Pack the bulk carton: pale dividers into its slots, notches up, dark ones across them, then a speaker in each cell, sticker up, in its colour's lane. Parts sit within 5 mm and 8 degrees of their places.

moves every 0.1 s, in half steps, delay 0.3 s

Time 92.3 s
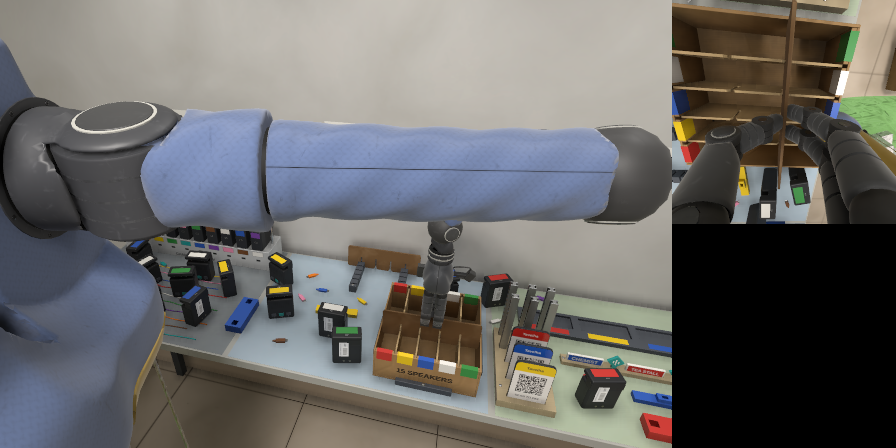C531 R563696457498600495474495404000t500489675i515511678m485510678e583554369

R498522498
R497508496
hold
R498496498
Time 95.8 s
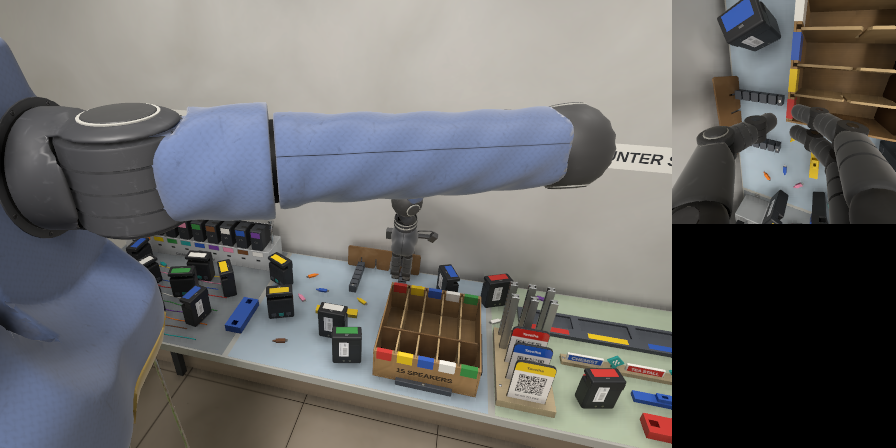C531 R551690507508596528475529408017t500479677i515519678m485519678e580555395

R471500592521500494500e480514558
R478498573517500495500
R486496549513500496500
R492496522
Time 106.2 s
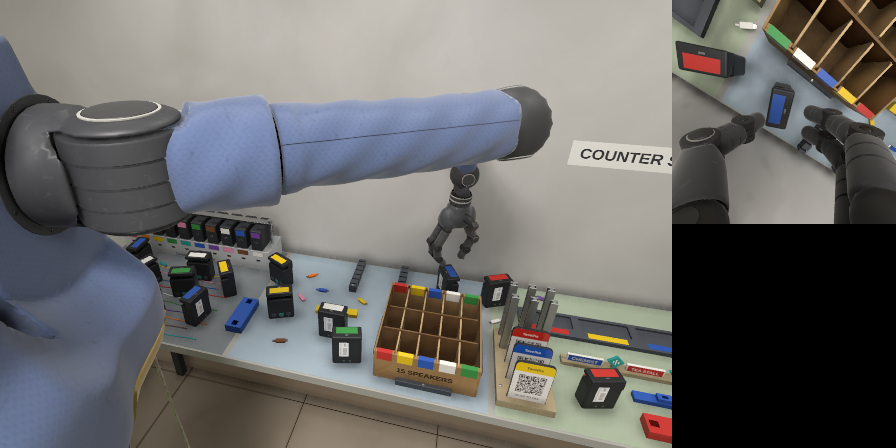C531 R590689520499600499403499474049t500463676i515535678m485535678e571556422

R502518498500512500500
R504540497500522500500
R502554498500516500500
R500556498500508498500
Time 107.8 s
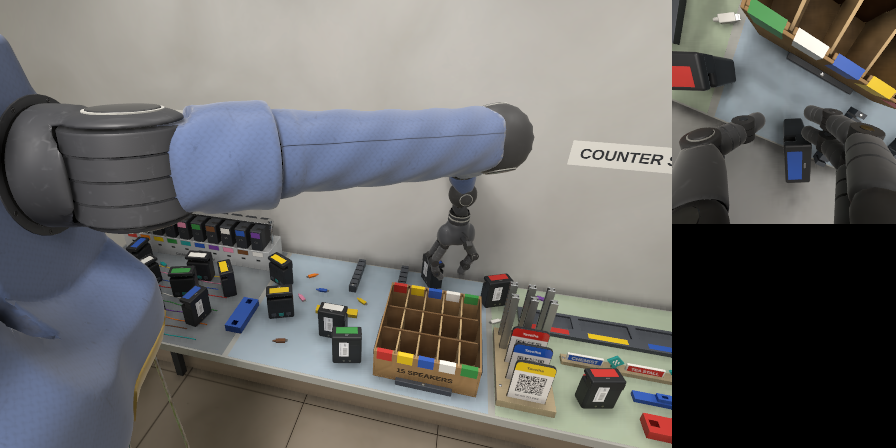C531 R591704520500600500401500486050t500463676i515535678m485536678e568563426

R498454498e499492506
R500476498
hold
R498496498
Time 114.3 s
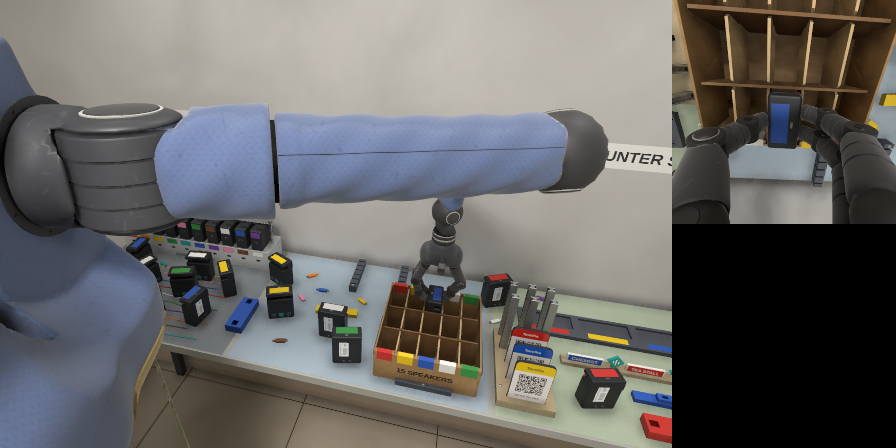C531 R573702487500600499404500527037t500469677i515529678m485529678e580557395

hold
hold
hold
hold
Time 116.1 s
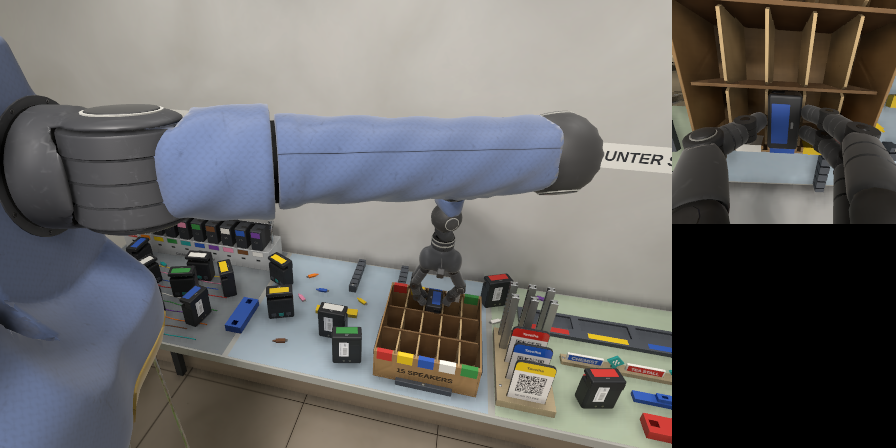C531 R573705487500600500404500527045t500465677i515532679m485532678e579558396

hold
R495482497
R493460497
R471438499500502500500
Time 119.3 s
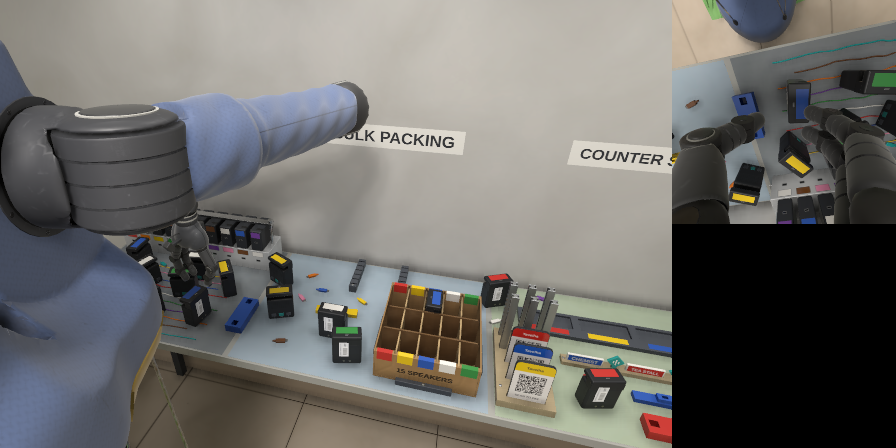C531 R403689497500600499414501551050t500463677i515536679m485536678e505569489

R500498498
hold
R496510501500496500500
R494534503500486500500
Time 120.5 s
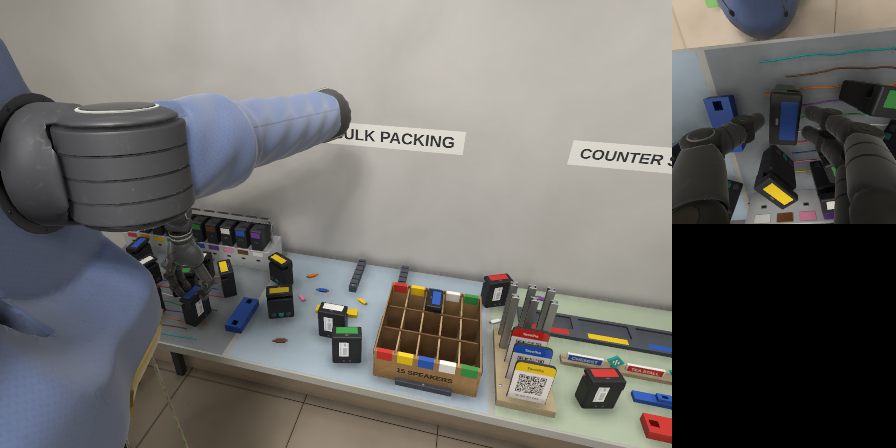C531 R399705498500600499409500542050t500463677i515536679m485536678e496574493

Rt500505500i500494500m500494500
hold
Rt500505500i500494500m500494500
Rt500505500i500494500m500494500
R498498498t500502500i500499500m500498500
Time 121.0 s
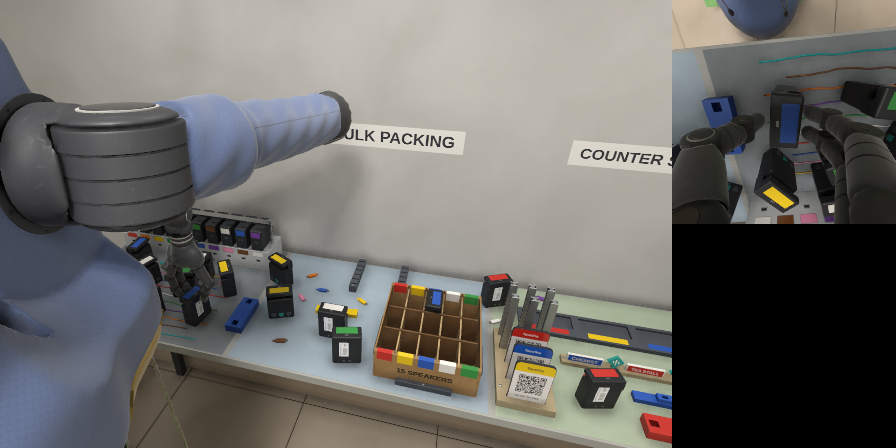C531 R399706498500600500409500542049t500464677i515535679m485535678e496575492

Rt500504499i500496499m500496499
Rt500509497i500493497m500493497
Rt500512496i500490497m500490497
R498486498m500491497
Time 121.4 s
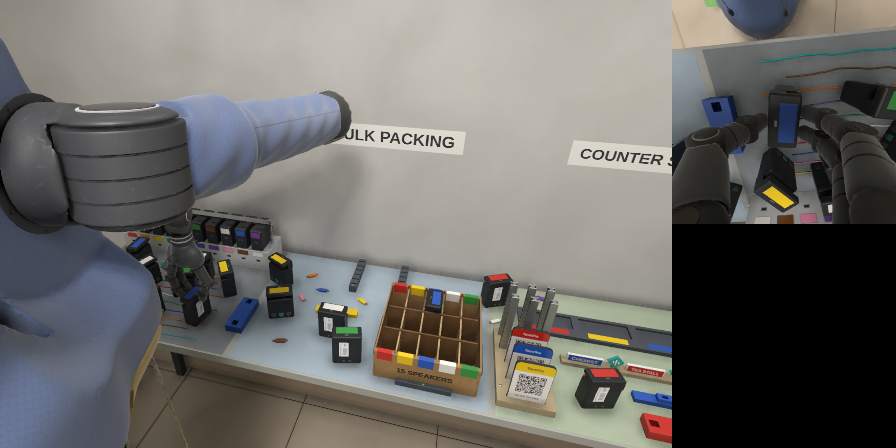C531 R399706498500600500409500542039t500468677i515530679m485529679e496575492

R500462498t500512497i500490498m500490498
R508432497
R519406491e534434496
R542396485500498500500
R567404476
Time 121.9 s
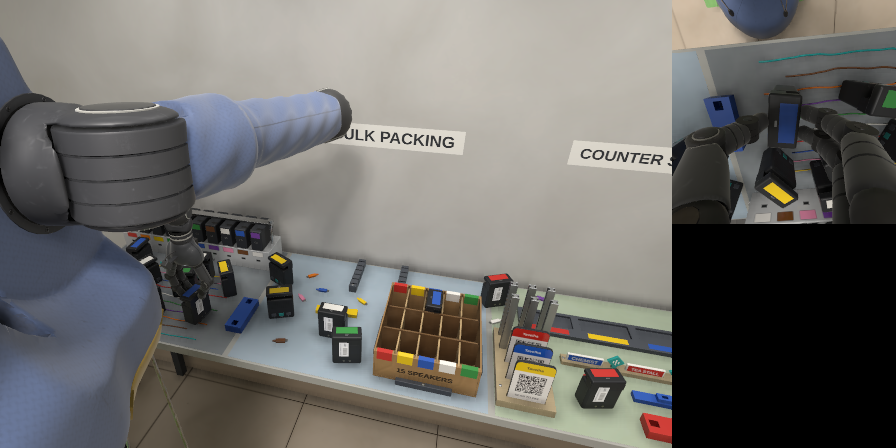C531 R399701498500600500409500541037t500469676i515529678m485529678e498570492

R592426468500498498500
R607452463498496498500e605460439
R613472462e611476426
R617486461500496498500e615488415
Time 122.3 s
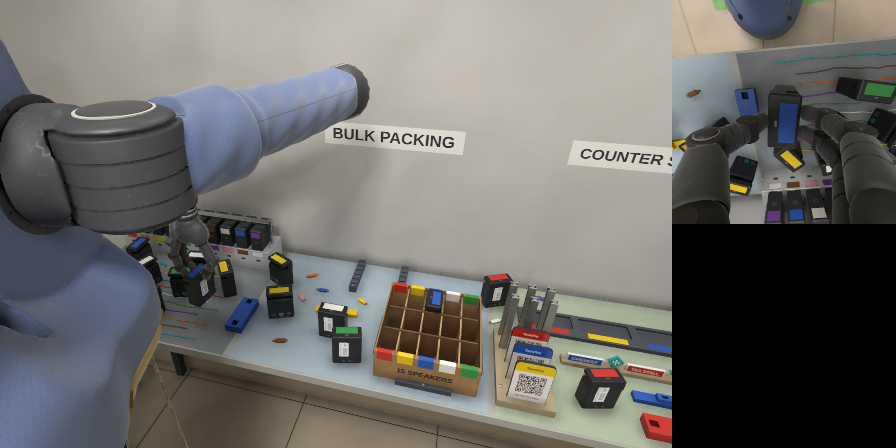C531 R411680495499600501409499541037t500469677i515529678m485529678e514556486

R617496461500496498500e612494407
R615498462e607490402
R617496461500498498500e603490393
R617494459500496498500e599494383
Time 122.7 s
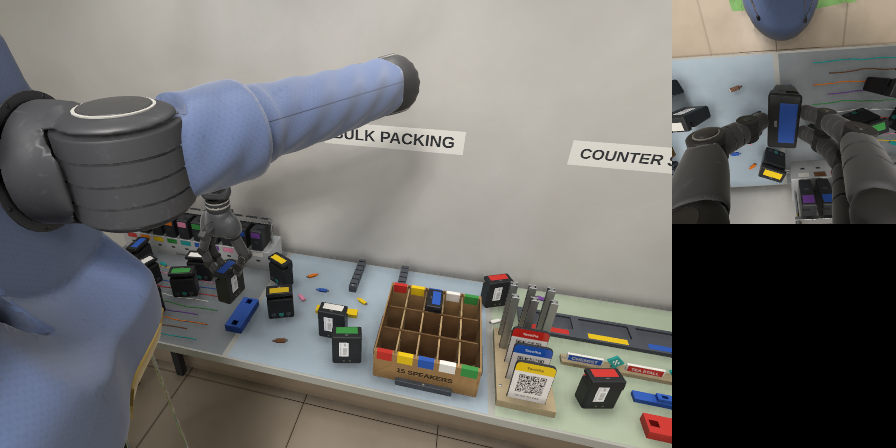C531 R436675486500600500407499538037t500469677i515529678m485529678e538552468

R617496459500496498500e594496376
R617498459e587500369
R617496461500498498500e578498365
R617496461500496498500e569500360
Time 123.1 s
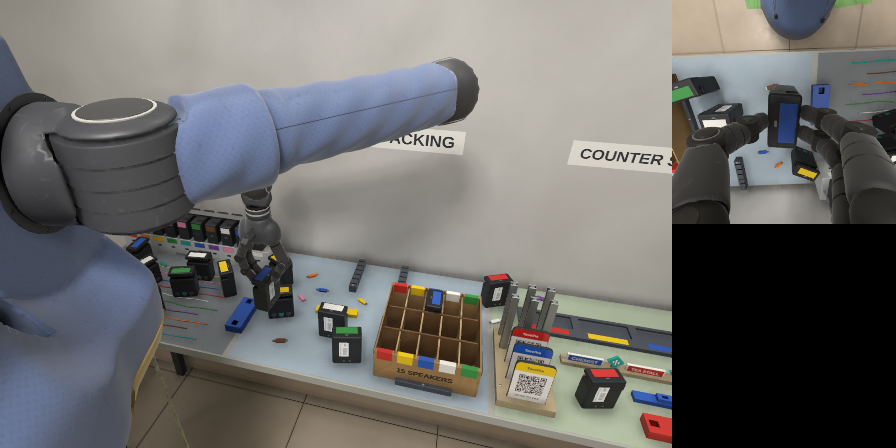C531 R462675478500600500407500536037t500469677i515529678m485529678e560550443

R617498461e560502357
R617498461500498498500e552502357
R617496461500496498500e544504356
R615494462e533504362
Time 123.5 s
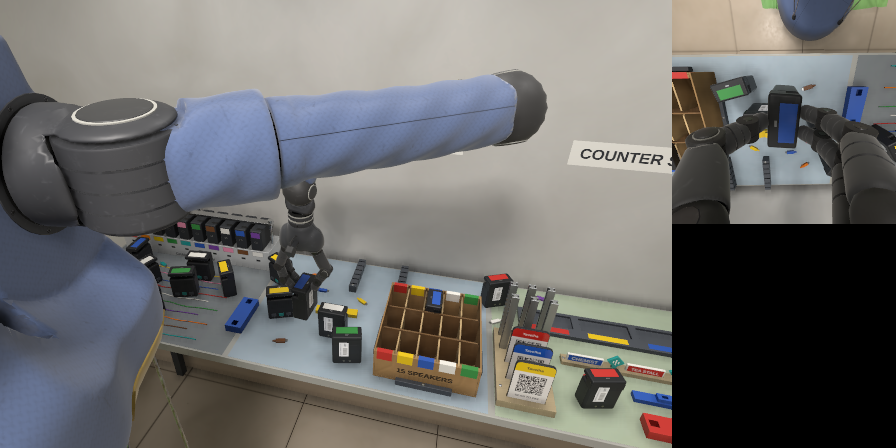C531 R489676469500600500406500533037t500469677i515529678m485529678e575550413

R617496461500498498500
R617496463502496498500
R617496461
R617496461500498498500
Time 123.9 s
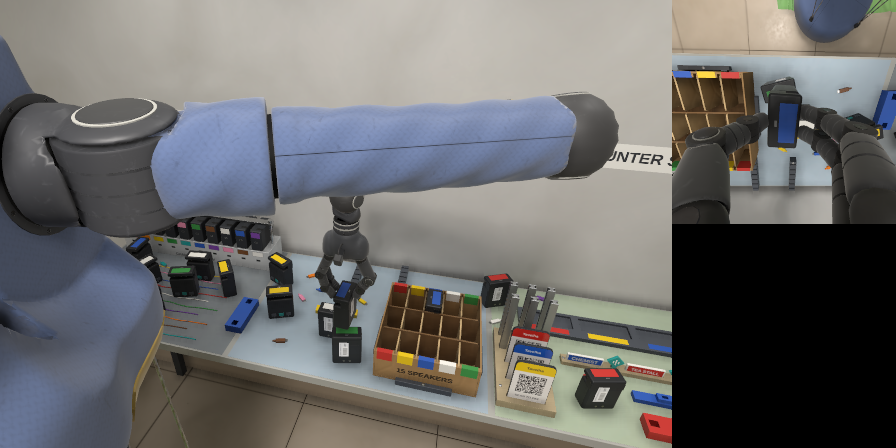C531 R515676460499600500405500531037t500469677i515529678m485529678e582551382

R615496464500496498500
R612496464e494508410
R594496467e494512430
R569494476500498498500e496506452
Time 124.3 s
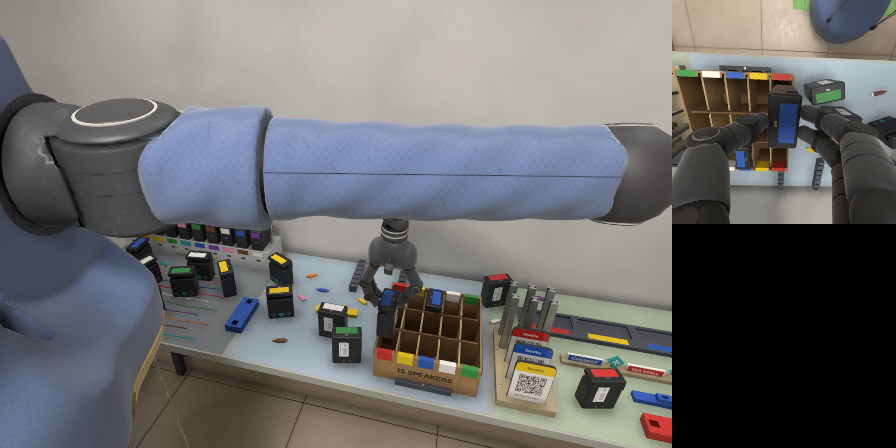C531 R538676453499600500404499529037t500469677i515529678m485529678e583552363

R540494485e498502474
R515496493
R500496500
hold
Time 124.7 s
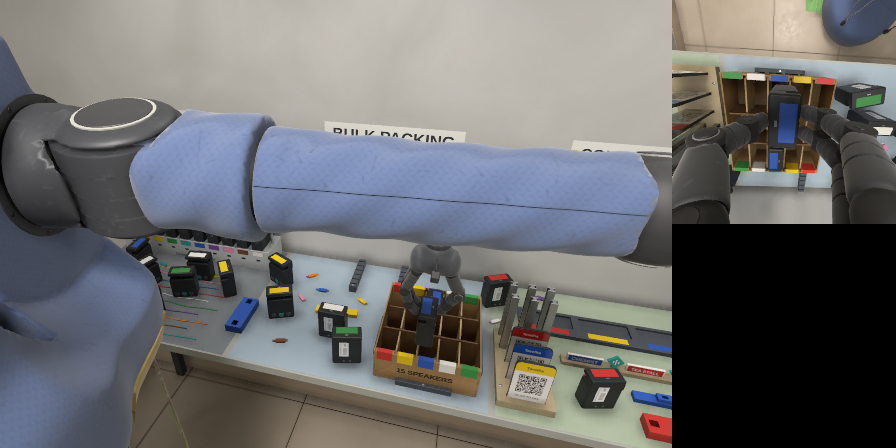C531 R561676446499600500404499527037t500469677i515529678m485529678e582554346

hold
hold
R494516499500500498500
R490538500
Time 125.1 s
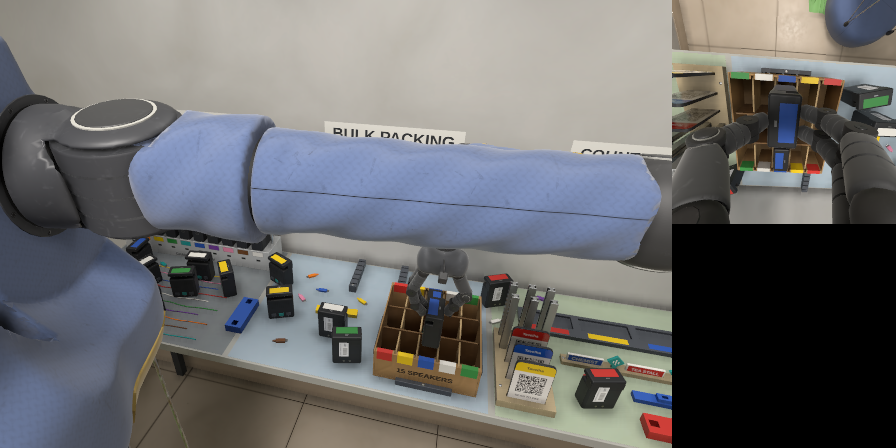C531 R562676446500600499404500527037t500469677i515529678m485529678e582554346

R490546500
R494544499
R498552498
R499564496
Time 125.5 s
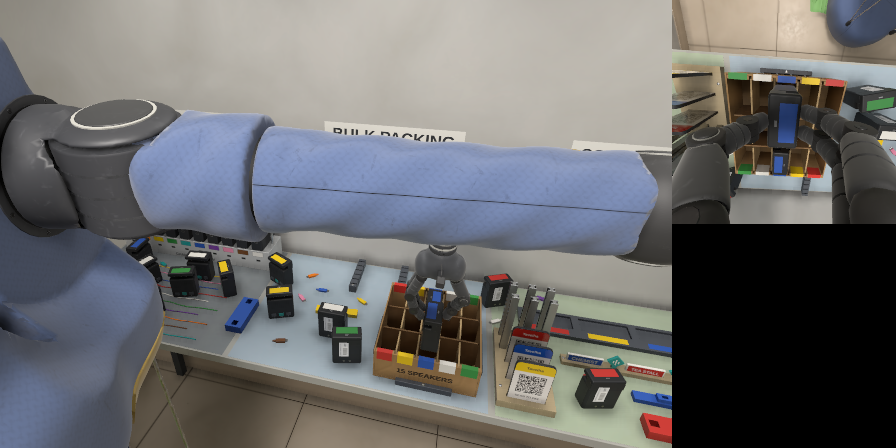C531 R561680446500600499404501527037t500469677i515529678m485529678e582554349

R497566496
R498558498
R497542496
R498526498
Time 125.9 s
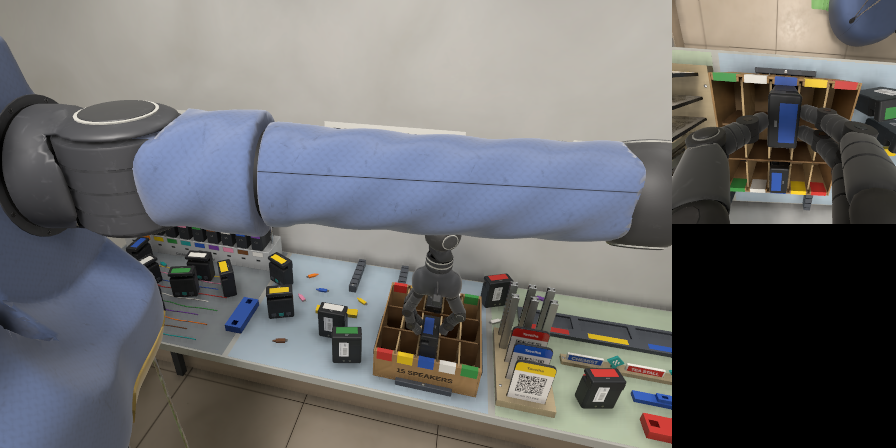C531 R561695446501600499404501527037t500469677i515529678m485529678e583554358

R497510496
R497498496500500500500
hold
hold
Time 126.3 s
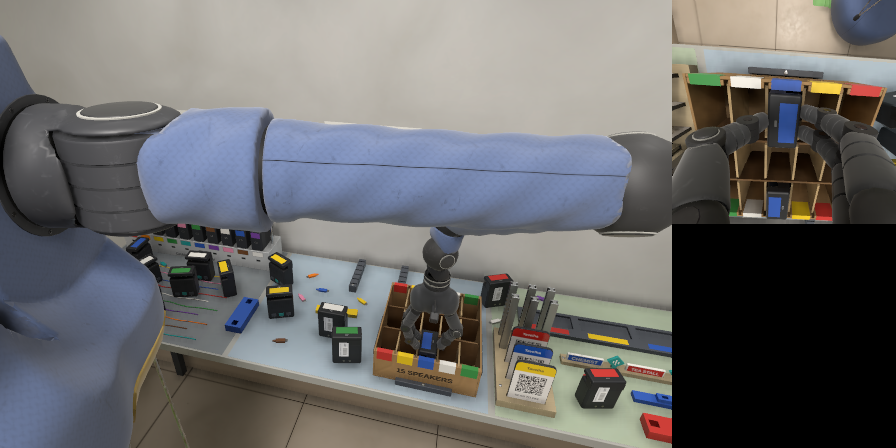C531 R561704446501600499404501527037t500469677i515529678m485529678e583554362

Rt500509498i500493498m500493498
Rt500503499i500497499m500498499
Rt500499500i500501500m500501500
Rt500498500i500502500m500502500
Rt500497500i500503500m500503500
R498498498t500496500i500504500m500504500
Rt500495500i500505500m500505500
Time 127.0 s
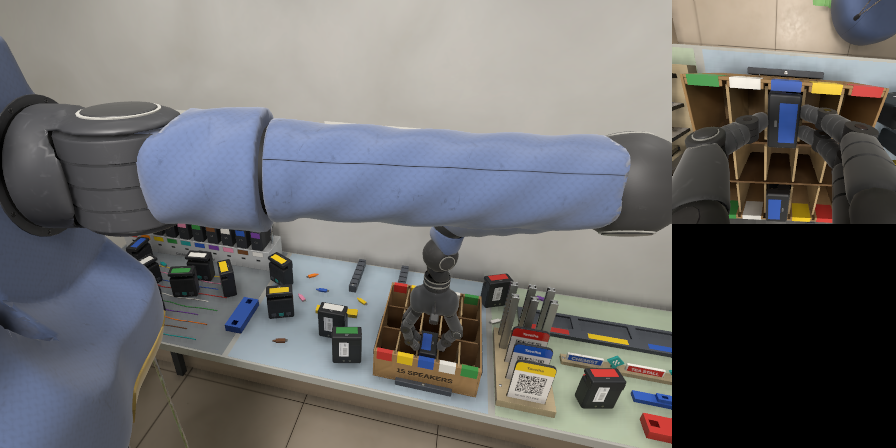C531 R561704446501600499404501527040t500467677i515530679m485530678e583554362

Rt500498500
Rt500499500
hold
R496492499
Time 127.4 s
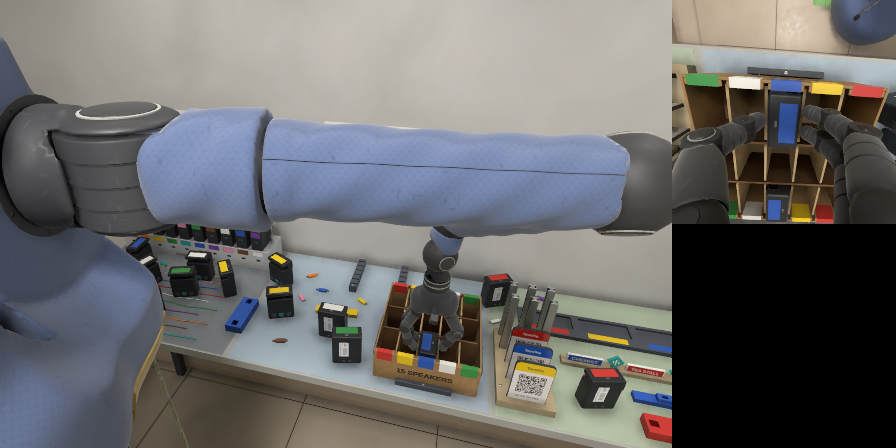C531 R561705446501600499404501527050t500463677i515535679m485535679e583554362

R492472501
R485452505
R457436520
R425432535
R403448551
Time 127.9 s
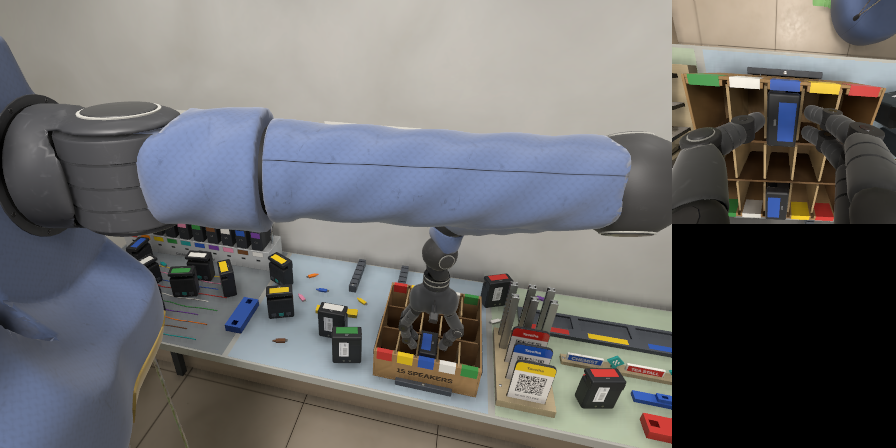C531 R560701446501600499404501527050t500463677i515536679m485536679e583554360

R390470558
R384486559e495498612
R384492557
R382494559
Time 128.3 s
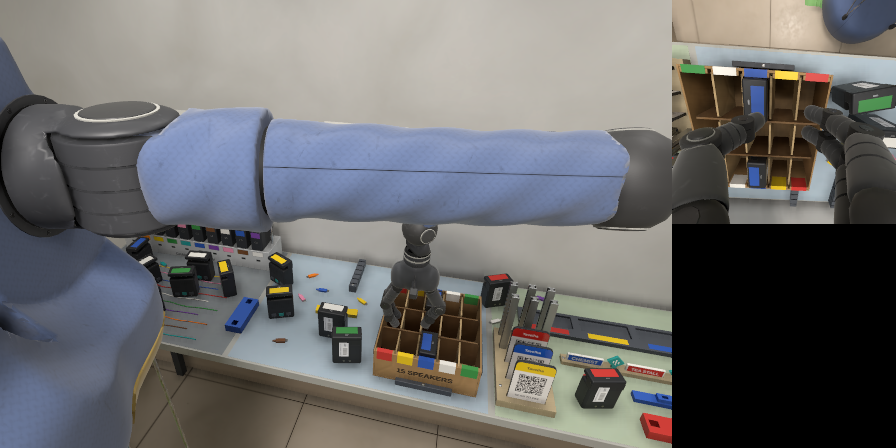C531 R543689455501600499404501527050t500463677i515536679m485536679e583554372

R384498555
R384496555e467502624
R382496557e459498627
R384498559
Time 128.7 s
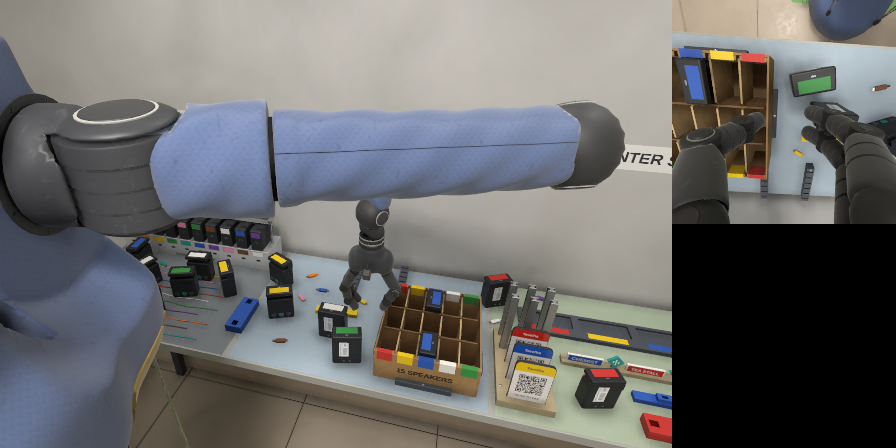C531 R519689469501600499404502527050t500463677i515536679m485536679e579554400

R384498557500500502500
R386498556e444508609
R384496557e434508611
R384496557e428508608
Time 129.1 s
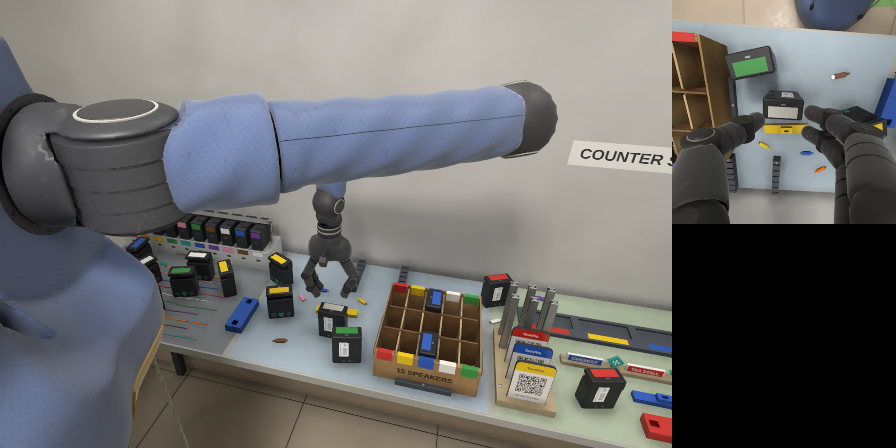C531 R494689482501600499404502527050t500463677i515536679m485536679e568554429

R384498557e423510603
R386498556e421508595
R386498556e416510590
R386496556e411512585
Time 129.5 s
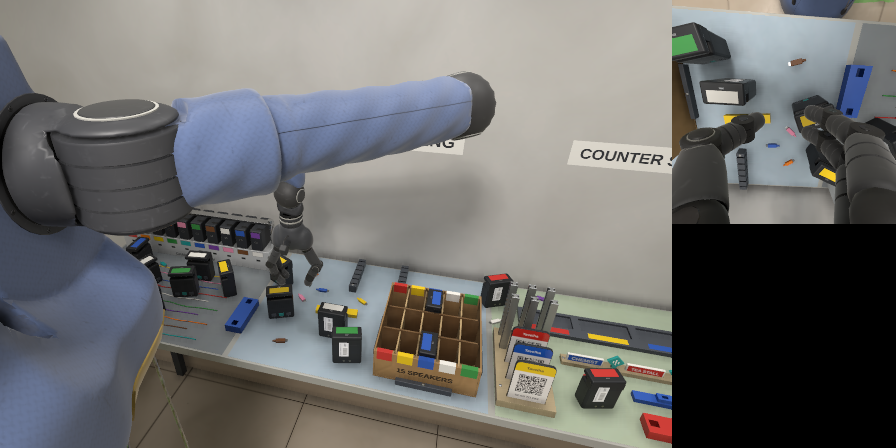C531 R469689495501600499404501527050t500463677i515536679m485536679e551556454

R384498557e410512579
R384496557e405514573
R384496557e404512567
R386498556e401514562
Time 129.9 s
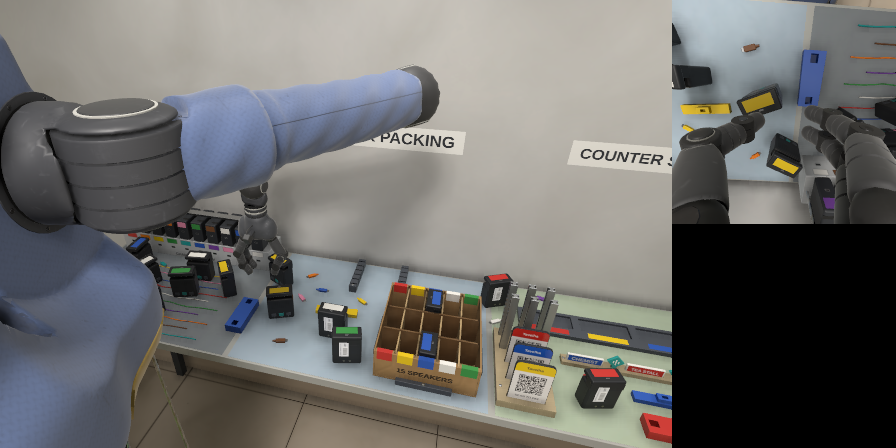C531 R444689508501600499404501527050t500463677i515536679m485536679e530558475

R386498556e400512556
R386498556e399514550
R386498556e393512547
R384498557e391512541
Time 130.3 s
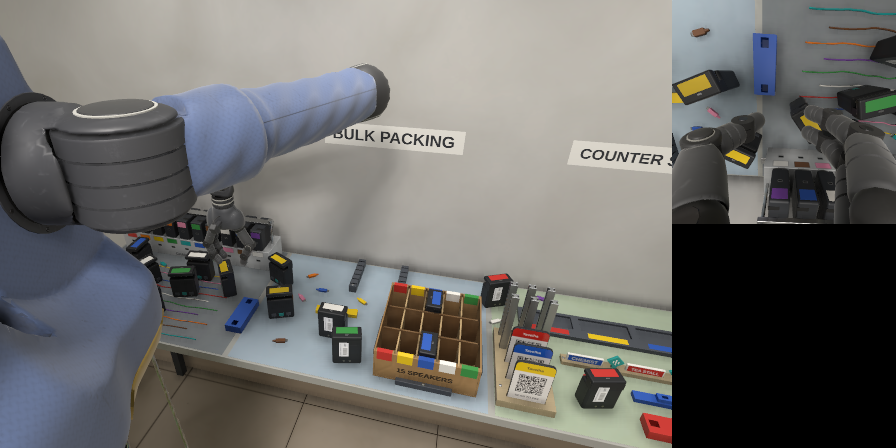C531 R419689522501600499404501527050t500463677i515536679m485536679e507560489

R384496559502500502500e390512535
R384498557e384508532
R386498556
R386498556
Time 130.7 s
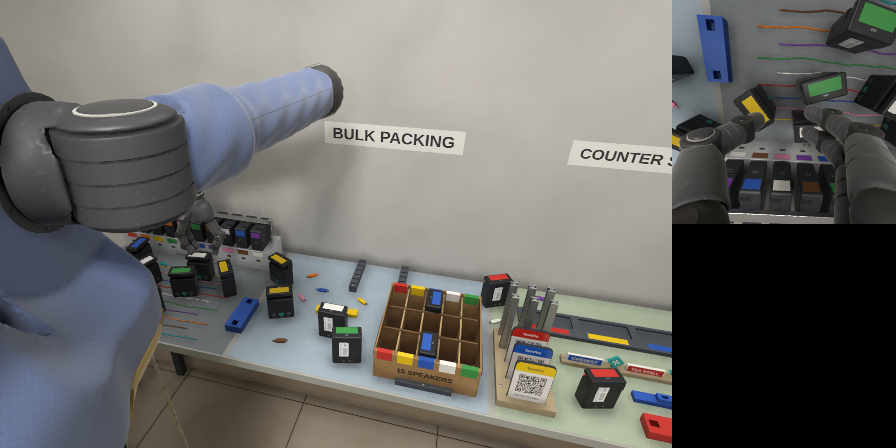C531 R397689533501600499404501527050t500463677i515536679m485536679e488561497

R386496558
R386498558e366510509
R388498556e364508501
R390498556e359512494
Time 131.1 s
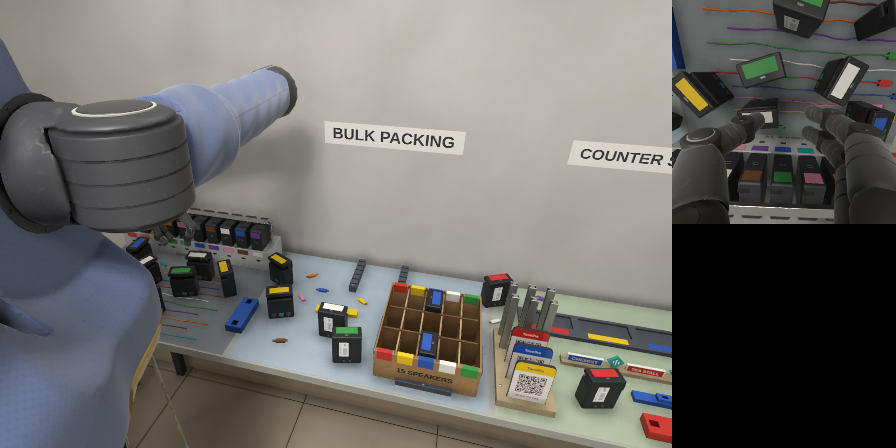C531 R369689548500600499404501527050t500463677i515536679m485536679e455564504

R397500550e358516486
R418498541
R444498528
R474498513
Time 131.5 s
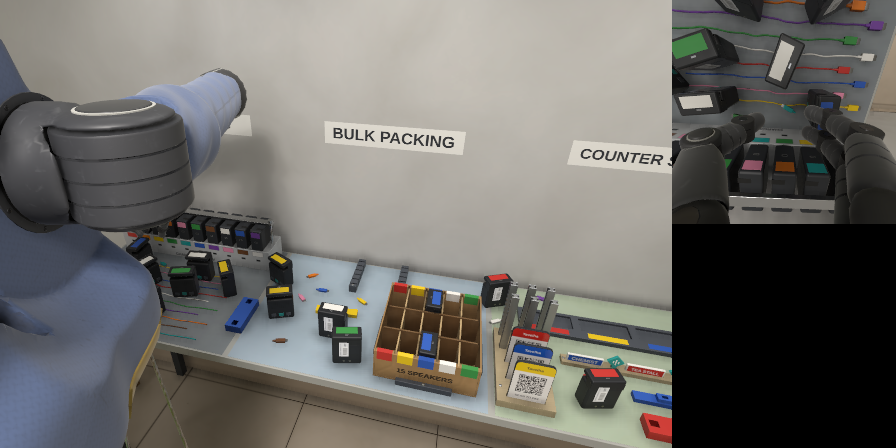C531 R348689560500600499404501527050t500463677i515536679m485536679e432565504

hold
R504496499
hold
hold
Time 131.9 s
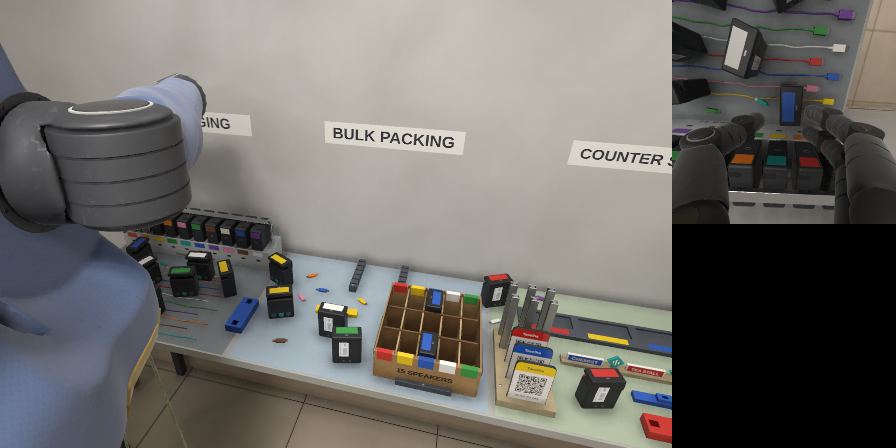C531 R334689567500600499404501527050t500463677i515536679m485536679e413567501

hold
hold
R502500498
hold
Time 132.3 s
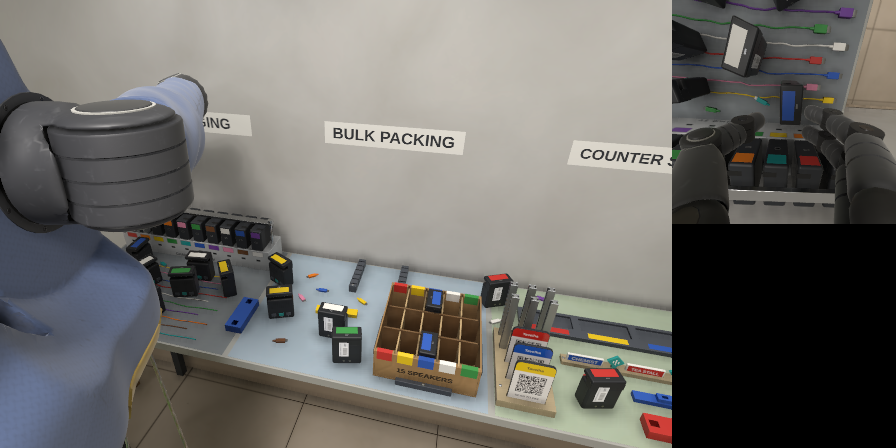C531 R334689567500600500404500527050t500463677i515536679m485536679e413567501

hold
hold
R489518496500496500500
R479542496500494500500
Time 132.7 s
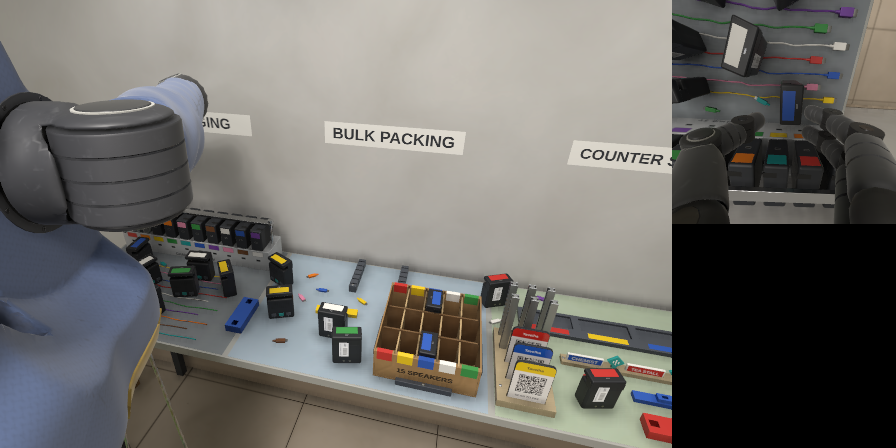C531 R335689567500600500404500527050t500463677i515536679m485536679e413567501

R481556495500494500500
R489558498
R495548497
R501534496
